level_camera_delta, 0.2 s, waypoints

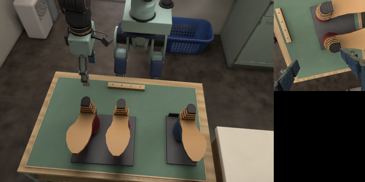R -145 577 493, -1 100 -1, -4 -1 -100, 100. Base. Camera 932, 4 82 58, 100 -5 0

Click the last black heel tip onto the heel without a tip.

R504492509501500500500 B500500500
